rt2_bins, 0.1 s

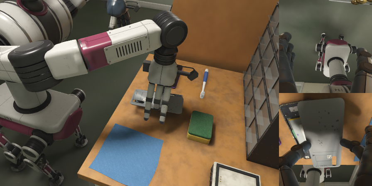R 763 -137 54, 0 -1 -100, 9 -100 1, 57, tips 0 -38 139, 23 83 143, 0 37 141, -23 83 143. L 496 156 95, 0 0 -100, 0 -100 0, 126, tips 0 76 145, 23 -74 147, 0 -74 147, -23 -74 147. Camera 848 -621 511, -22 71 -67, 94 33 4

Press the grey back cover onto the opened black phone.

0 128 137 127 130 129 132 169 128 128 128 128 126 128 128 128 128 128 126 128 128 128 128 128 128 128 0 128 128 128 128 128 128 128 128 128 128 128 128
